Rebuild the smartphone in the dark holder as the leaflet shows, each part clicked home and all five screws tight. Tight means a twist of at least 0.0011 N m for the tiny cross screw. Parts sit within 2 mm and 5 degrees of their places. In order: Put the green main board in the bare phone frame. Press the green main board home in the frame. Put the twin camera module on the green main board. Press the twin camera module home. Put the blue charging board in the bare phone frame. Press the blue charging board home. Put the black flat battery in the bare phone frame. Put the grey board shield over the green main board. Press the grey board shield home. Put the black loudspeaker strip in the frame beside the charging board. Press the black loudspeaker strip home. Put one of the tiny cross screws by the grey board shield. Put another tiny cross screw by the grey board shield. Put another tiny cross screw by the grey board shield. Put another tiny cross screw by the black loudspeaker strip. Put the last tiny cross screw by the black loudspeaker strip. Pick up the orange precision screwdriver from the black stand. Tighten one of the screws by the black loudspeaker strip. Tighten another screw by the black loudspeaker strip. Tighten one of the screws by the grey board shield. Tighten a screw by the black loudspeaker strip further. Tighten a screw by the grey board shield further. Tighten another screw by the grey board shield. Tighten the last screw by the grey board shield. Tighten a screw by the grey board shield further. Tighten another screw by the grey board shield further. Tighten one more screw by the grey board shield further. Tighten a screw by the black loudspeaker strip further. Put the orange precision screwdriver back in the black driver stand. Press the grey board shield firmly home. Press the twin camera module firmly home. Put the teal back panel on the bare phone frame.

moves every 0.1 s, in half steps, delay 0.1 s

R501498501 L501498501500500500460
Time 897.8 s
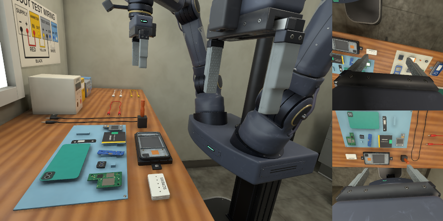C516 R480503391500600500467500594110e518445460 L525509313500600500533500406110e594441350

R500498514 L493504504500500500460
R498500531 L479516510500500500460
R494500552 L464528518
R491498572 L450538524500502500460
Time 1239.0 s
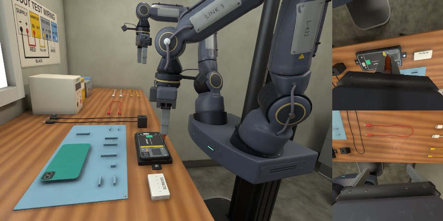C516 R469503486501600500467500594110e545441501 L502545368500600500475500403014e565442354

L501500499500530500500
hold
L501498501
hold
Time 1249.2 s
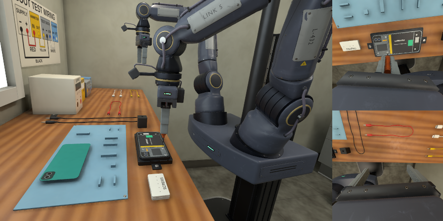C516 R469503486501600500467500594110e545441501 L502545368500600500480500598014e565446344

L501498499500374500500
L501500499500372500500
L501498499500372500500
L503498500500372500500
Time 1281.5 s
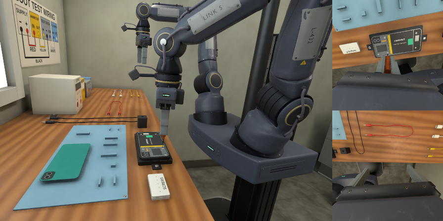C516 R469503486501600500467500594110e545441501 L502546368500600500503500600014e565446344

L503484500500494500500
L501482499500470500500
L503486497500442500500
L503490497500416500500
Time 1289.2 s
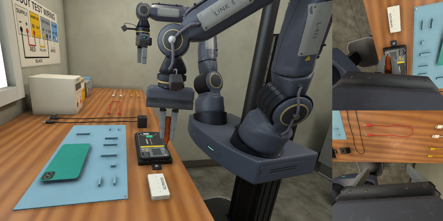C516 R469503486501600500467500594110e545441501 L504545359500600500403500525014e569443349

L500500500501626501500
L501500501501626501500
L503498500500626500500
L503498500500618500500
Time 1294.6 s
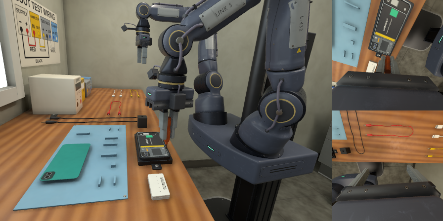C516 R469503486501600500467500594110e545441501 L504545359500600500595500530014e566439368

L503500500500628500500
L501498499500626500500
L501498499501626501500
L501498499501626501500
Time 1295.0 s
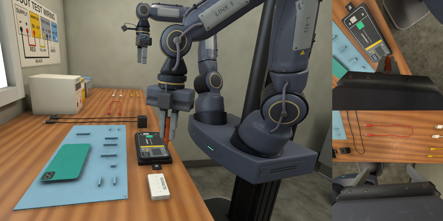C516 R469503486501600500467500594110e545441501 L504545359500600500583500444014e567440361

L503500500500628500500
L503500500500624500500
L501498499500628500500
L501498499500624500500
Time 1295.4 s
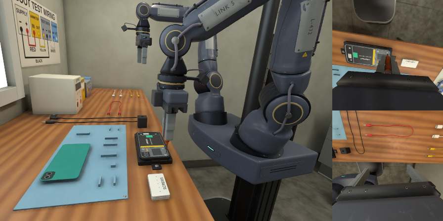C516 R469503486501600500467500594110e545441501 L504545359500600501509500400014e568441356

L500500500499628501500
L501500499499626501500
L503498500500626500500
L503498500500626500500
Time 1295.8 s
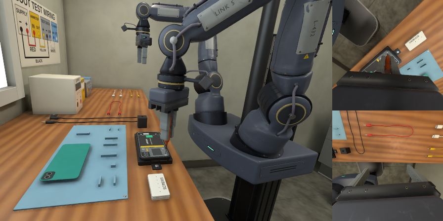C516 R469503486501600500467500594110e545441501 L504545359500600500428500431014e568442353

L500498500501628501500
L500500500500626500500e498504490
L501500499500626500500
L501498501500624500500
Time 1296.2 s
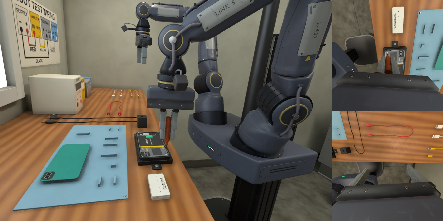C516 R469503486501600500467500594110e545441501 L504545359500600500401500513014e568443350

L503498500501628501500
L501498501501626501500
L501500501500626500500
L501500501500618500500
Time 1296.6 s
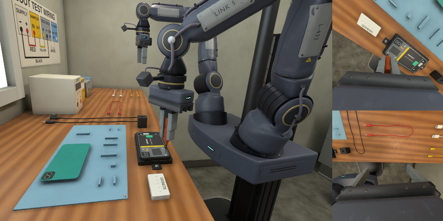C516 R469503486501600500467500594110e545441501 L504545359500600500448500585014e569444346

L501500501500580500500
L503498500
hold
L503498500500500500500
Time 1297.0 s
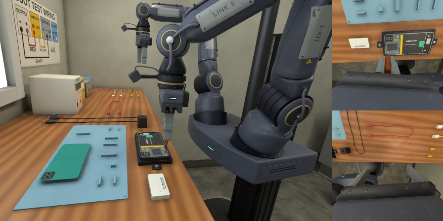C516 R469503486501600500467500594110e545441501 L504545359500600500491500600014e569445345

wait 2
L501496501
L500492500500492500500
L501494499500452500500
L501496499500406500500
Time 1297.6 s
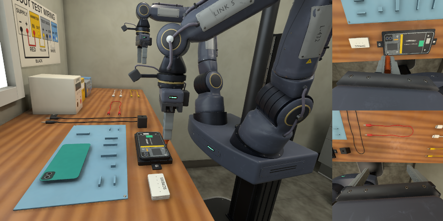C516 R469503486501600500467500594110e545441501 L504545359501600500486500599014e569444346

L503498500499380501500
L503498500499376501500
L503500500500376500500
L501500499500372500500
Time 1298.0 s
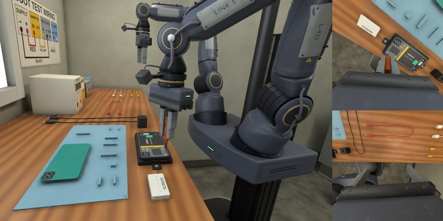C516 R469503486501600500467500594110e545441501 L504544359500600500418500557014e569443348

L501498499500372500500e496492521
L503498500500374500500
L503498500500374500500
L503500500500374500500
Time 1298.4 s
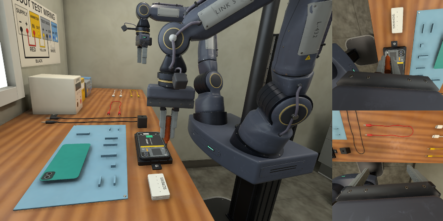C516 R469503486501600500467500594110e545441501 L504544359500600500404500472014e569442352

L503500500500372500500
L504498501500372500500
L501498501500372500500
L501498501500374500500
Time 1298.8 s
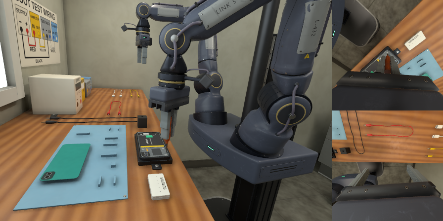C516 R469503486501600500467500594110e545441501 L505544359500600500462500407014e569441355

L501500501500374500500
L503500500500374500500
L503498500500372500500
L503498500500372500500e495496528
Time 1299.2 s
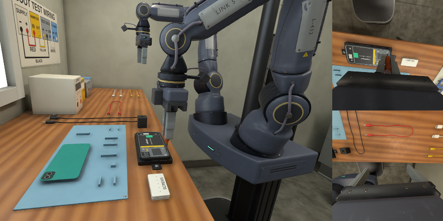C516 R469503486501600500467500594110e545441501 L504545359500600500548500412014e568440359

L501498501500372500500
L501498501500372500500
L500500500500376500500
L501500499500374500500
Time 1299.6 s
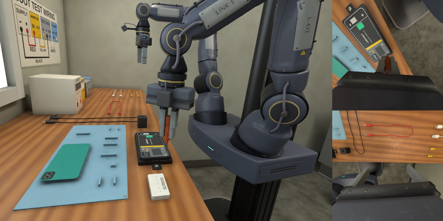C516 R469503486501600500467500594110e545441501 L504544359500600500599500484014e567439365

L501498499500374500500
L503498500499374501500
L501500501499376501500
L501500501500374500500
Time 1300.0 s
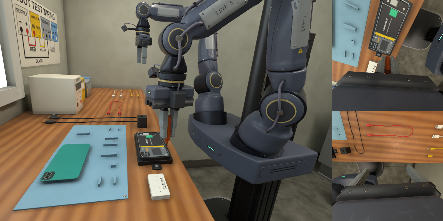C516 R469503486501600500467500594110e545441501 L504544359500600500574500567014e566439372

L501500499500376500500e484502554
L501500499500384500500e480506564
L501500499500422500500
hold
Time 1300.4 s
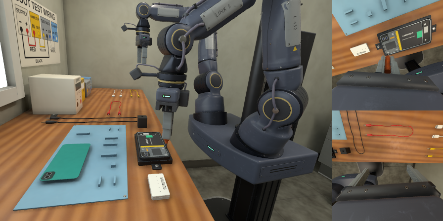C516 R469503486501600500467500594110e545441501 L504545359500600500500500600014e562439383

L503500500500494500500
hold
L503498500
L501498499
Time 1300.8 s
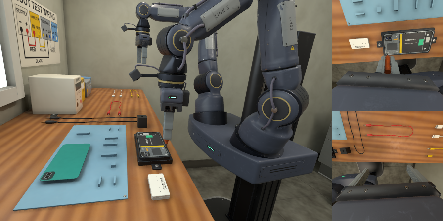C516 R469503486501600500467500594110e545441501 L504545359500600500494500600014e562440383

L501500499e496502507
L501502501500508500500e492502514
L501502501500550500500e500500497
L503502500500596500500
L504500499501620501500
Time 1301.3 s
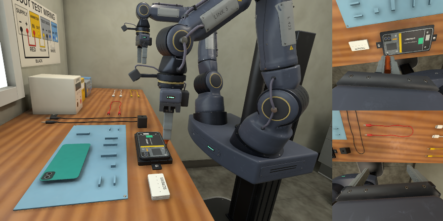C516 R469503486501600500467500594110e545441501 L504545359501600500517500599014e562440381

L503498500501624501500
L503498500501626501500
L501498499500626500500
L501498499500624500500
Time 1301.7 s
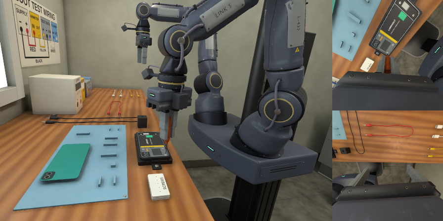C516 R469503486501600500467500594110e545441501 L504545359500600501587500550014e565439371

L503498500500626500500
L503500500501624501500
L503500500501626501500
L501500499500626500500
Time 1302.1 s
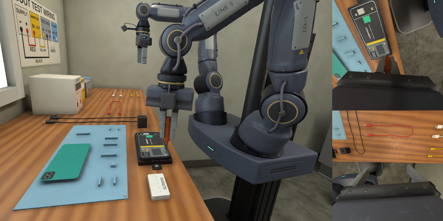C516 R469503486501600500467500594110e545441501 L504545359500600501593500463014e567440363

L503498500500624500500
L503498500500626500500
L503498500500626500500
L501498499500624500500
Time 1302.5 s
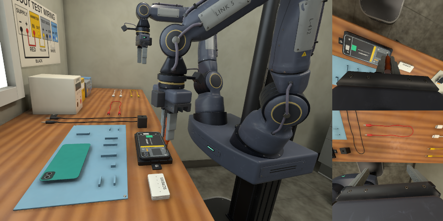C516 R469503486501600500467500594110e545441501 L504545359500600500529500404014e568441358

L501498499501624501500
L501500499501626501500
L501500499499628501500
L500500500499628501500
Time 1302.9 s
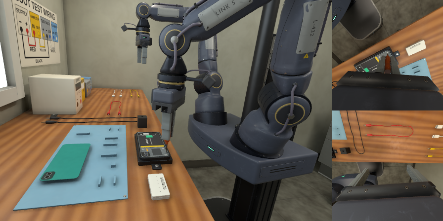C516 R469503486501600500467500594110e545441501 L504545359500600501445501417014e568442354

L500498500500626500500
L500498500500626500500
L503498500500628500500
L503500500500626500500
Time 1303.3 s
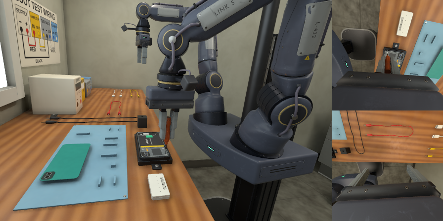C516 R469503486501600500467500594110e545441501 L504545359500600500400500491014e568443350

L501500501501624501500
L501498501501626501500
L501498501500626500500e500502492
L501498501500628500500
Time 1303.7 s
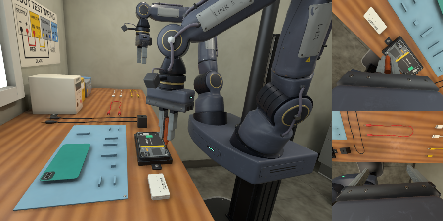C516 R469503486501600500467500594110e545441501 L504545359500600500430500572014e569444347

L501500501500620500500
L501500499501576501500
L501500499501530501500
hold
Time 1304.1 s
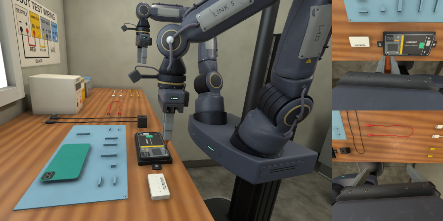C516 R469503486501600500467500594110e545441501 L504545359500600501491499600014e569444346

hold
L503494500
L503492500500492500500
L503494500499452499500
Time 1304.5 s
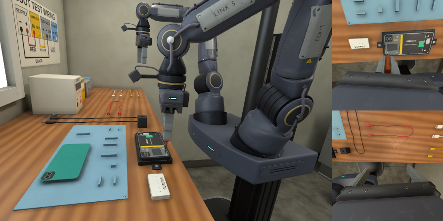C516 R469503486501600500467500594110e545441501 L504545359500600501491499600014e569444346

L503498500499406499500
L503498500500380500500
L503498500500374500500
L501498499500372500500
